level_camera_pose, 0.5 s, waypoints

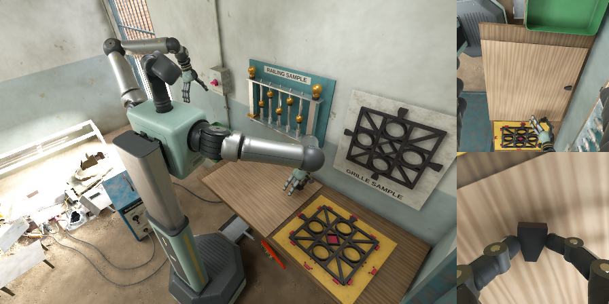R 304 1000 884, 0 100 0, -91 0 -41, 21, tips 0 -21 145, 23 85 142, 0 18 146, -23 86 141. L -246 570 1269, 17 98 -7, 74 -8 67, 126, tips 0 76 145, 23 -74 147, 0 -74 147, -23 -74 147. Base. Camera 1058, -6 63 78, 100 10 0
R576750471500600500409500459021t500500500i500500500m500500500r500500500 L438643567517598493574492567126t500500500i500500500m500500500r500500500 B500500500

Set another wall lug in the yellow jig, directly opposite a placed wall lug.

R573747444500600500401500488006t500515494i500493503m500476490r500492504 L438642567
